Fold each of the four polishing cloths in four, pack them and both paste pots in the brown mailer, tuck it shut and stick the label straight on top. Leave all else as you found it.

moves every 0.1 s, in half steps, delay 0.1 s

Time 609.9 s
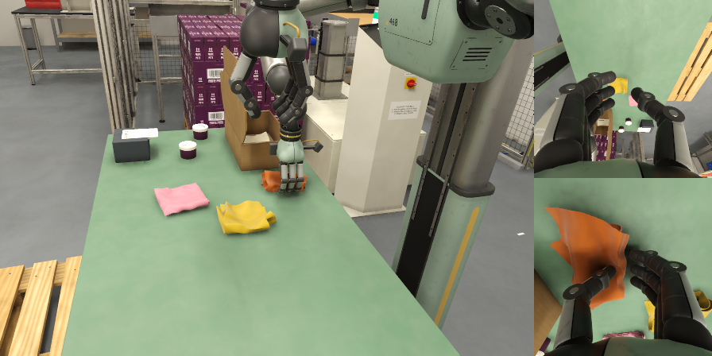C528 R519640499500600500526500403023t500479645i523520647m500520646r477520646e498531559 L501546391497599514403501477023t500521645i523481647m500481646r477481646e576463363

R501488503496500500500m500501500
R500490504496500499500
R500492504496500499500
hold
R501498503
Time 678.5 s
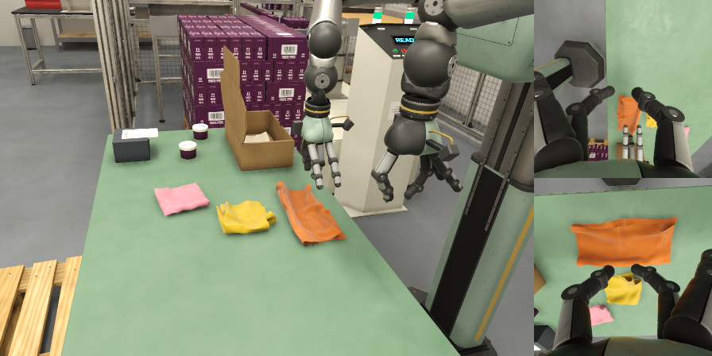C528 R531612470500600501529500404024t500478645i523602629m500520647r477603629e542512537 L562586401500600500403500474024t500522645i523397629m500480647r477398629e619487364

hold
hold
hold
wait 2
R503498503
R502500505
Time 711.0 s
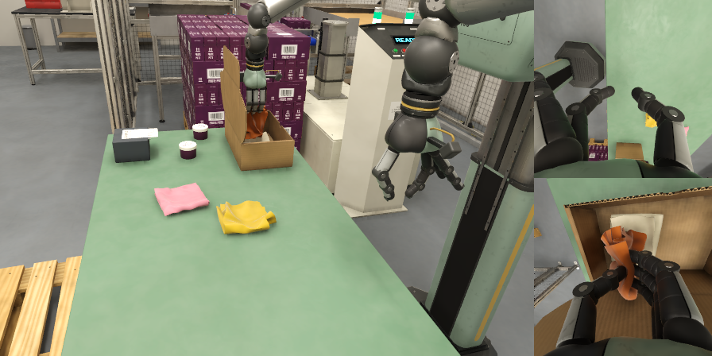C528 R490612585497599513526513404000t500497641i523512647m500515648r477512647e553504599 L562586401500600500403500474024t500522645i523397629m500480647r477398629e620486364

R494512532503500503500
R501508509504500501500
R507506488506500502500
R509510471507500503500
R512514466507500503500
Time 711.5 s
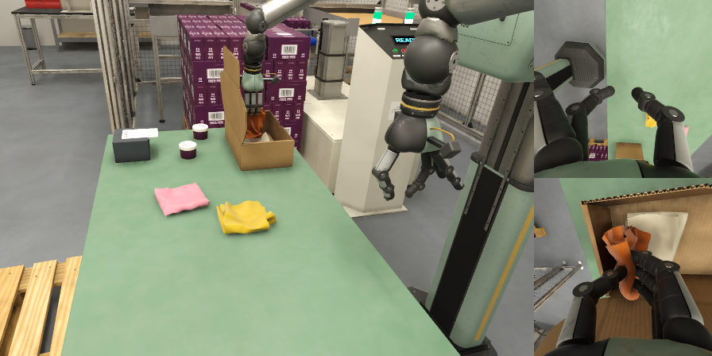C528 R489616592496599516526517405000t500497641i523512647m500515648r477512647e553508599 L562586401500600500403500474024t500522645i523397629m500480647r477398629e620486364

R513518462507500503500
R512518464510500502500e490528477
R514518465510500502500e487526473
R514520465509500504500
R510520463509500504500
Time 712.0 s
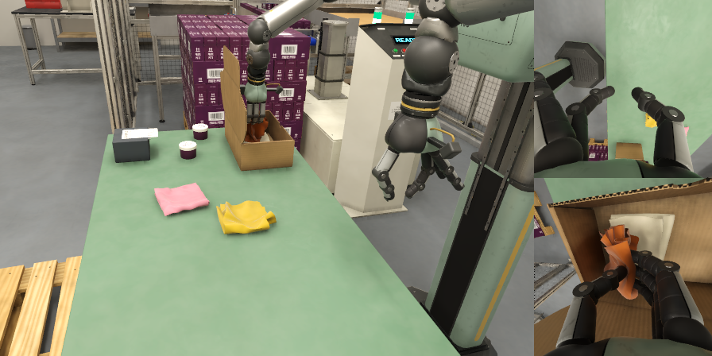C528 R491621583494597525526525407000t500497641i523512647m500515648r477512647e550512595 L562586401500600500403500474024t500522645i523397629m500480647r477398629e620486364

R512520466510500502500
R512520466510500502500
R513522468511500504500
R513524468511500504500
R513526468514500503500
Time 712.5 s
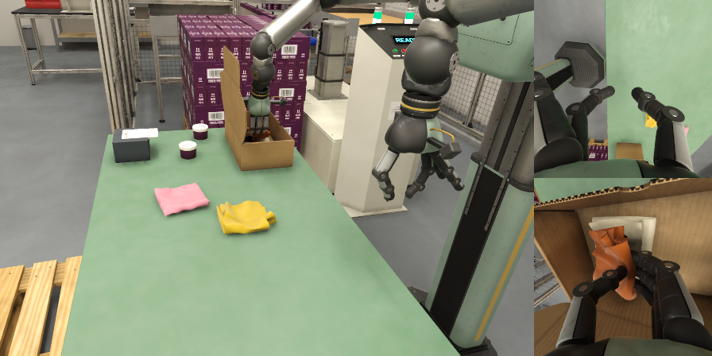C528 R494628573490593535524536410000t500497641i523512647m500515648r477512647e546517583 L562586401500600500403500474024t500522645i523397629m500480647r477398629e620486364

R512528470514500503500
R509526471514500503500
R508520480511500504500
R509514484507500503500
R507506494
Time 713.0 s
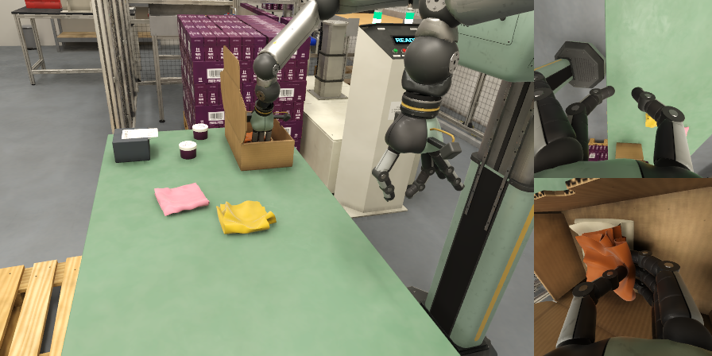C528 R496635566487588546523547415000t500497641i523512647m500515648r477512647e544524572 L562586401500600500403500474024t500522645i523397629m500480647r477398629e620486364

hold
R501498503
hold
hold
R503500499496500499500t500490504m500496498
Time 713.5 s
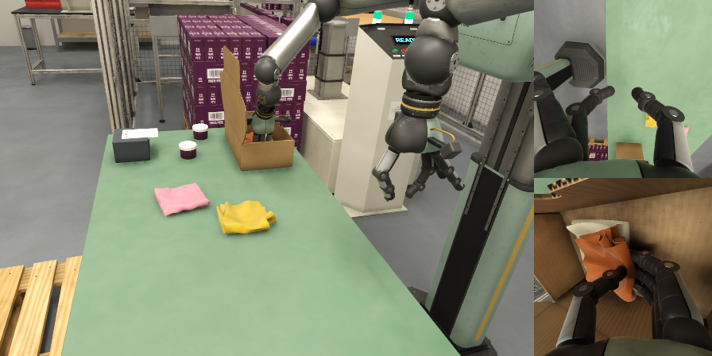C528 R496635565487588546523548415000t500497641i523512647m500515648r477512647e544524571 L562586401500600500403500474024t500522645i523397629m500480647r477398629e620486364

R503500497493500497500t500483505i500503500m500500498r500503500
R504498495486500497500t500477505i500507500m500504498r500507500
R503498493480500496500t500484502m500506499
R504500489478500496500t500494500m500505500
R506500485478500496500t500500499
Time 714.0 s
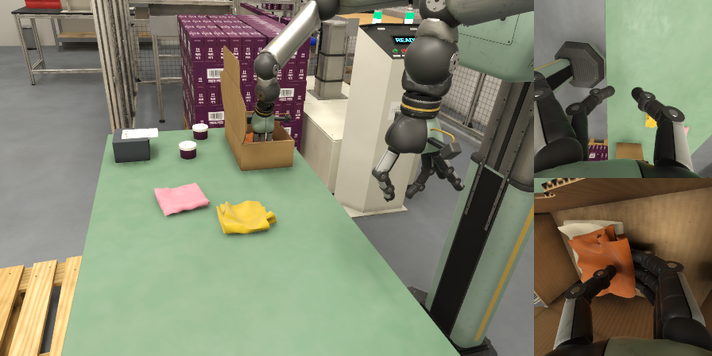C528 R496636564490592538524539411020t500479646i523517646m500516646r477517647e545523576 L562586401500600500403500474024t500522645i523397629m500480647r477398629e620486364

R507500483477500493500
R507498483477500493500t500502500
R507498483479500494500
R505494487483500495500t500501500
R505484493486500497500
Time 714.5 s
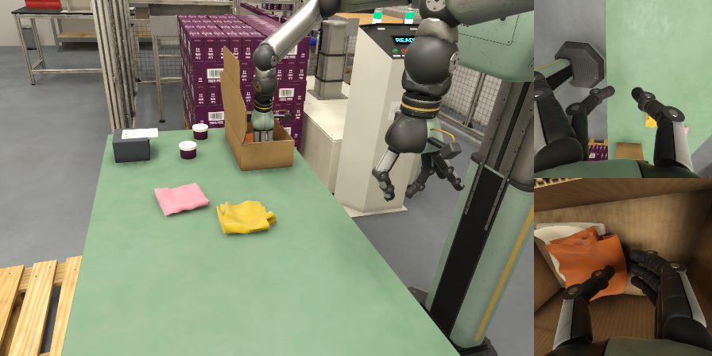C528 R498636558496599516526517405022t500479645i523519647m500519646r477519647e547522585 L562586401500600500403500474024t500522645i523397629m500480647r477398629e620486364

R503472497488500497500
R500458504490500498500e504472521
R500446511492500499500
R497434518492500499500
R495434524491500496500
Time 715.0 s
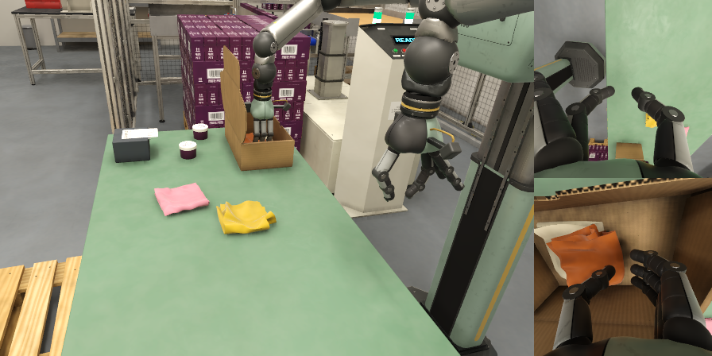C528 R498626558498600507526507404021t500480645i523519647m500519646r477519647e550514593 L562586401500600500403500474024t500522645i523397629m500480647r477398629e620486364

R494442526491500496500
R496458520493500497500
R499476513
R500490504498500499500
hold
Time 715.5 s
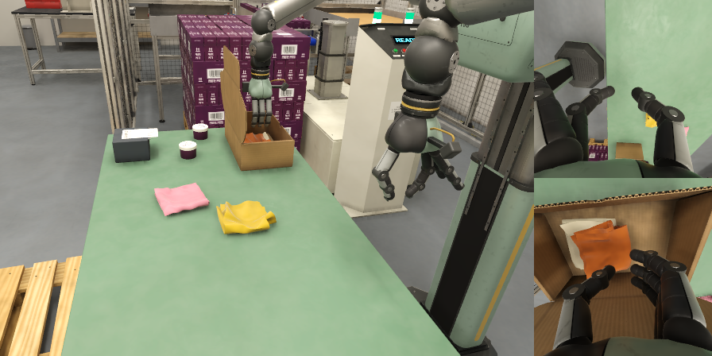C528 R496615563500600500526500404021t500480645i523519647m500519646r477519647e552510598 L562586401500600500403500474024t500522645i523397629m500480647r477398629e620486364

R503498499
hold
hold
hold
R503498499
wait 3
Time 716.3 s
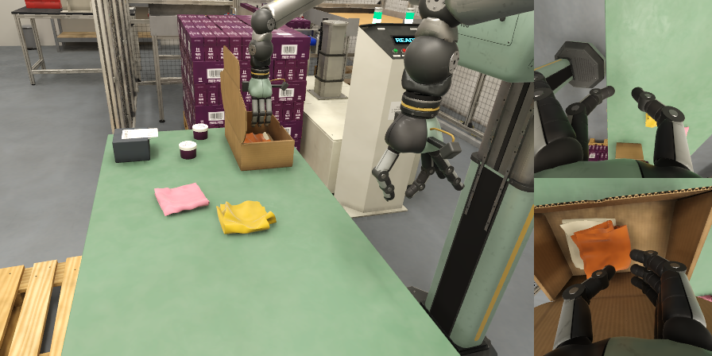C528 R496615563500600500526500404021t500480645i523519647m500519646r477519647e552510598 L562586401500600500403500474024t500522645i523397629m500480647r477398629e620486364

R507486488t500497500i500504500m500504501r500504500
R514472471t500493500i500507500m500507501r500507500
R520466450t500490500i500510500m500510500r500510500
R527470433t500491500i500508500m500508500r500508500
R531476422498500499500e483492472
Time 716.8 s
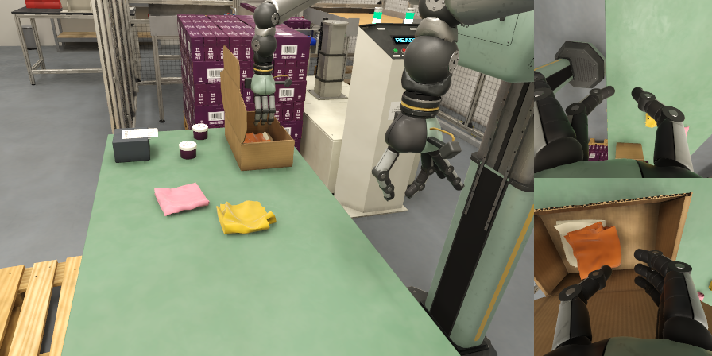C528 R500609553500600500526500404038t500472645i523527647m500527647r477527647e551508597 L562586401500600500403500474024t500522645i523397629m500480647r477398629e620486364

R533486416i500503500m500503500e480492464
R535492417
R535494419498500499500
R533496418
R531496418
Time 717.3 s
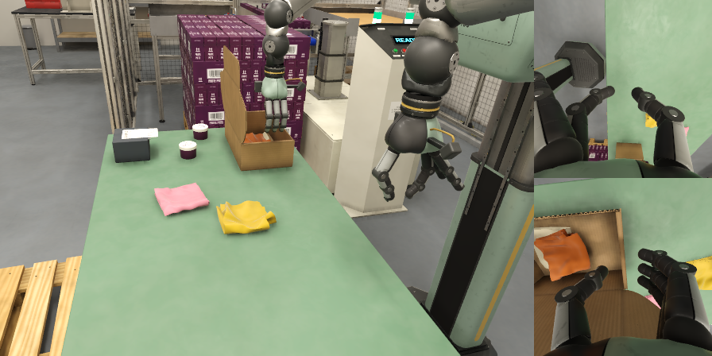C528 R508607533500600499526499403044t500469645i523530647m500530647r477529647e548507590 L562586401500600500403500474024t500522645i523397629m500480647r477398629e620486364

R528496419497500501500
R527498416495500502500
R523502415494500504500e485506447
R519504415493498508500e488506450
R516506416493498508500e487510445
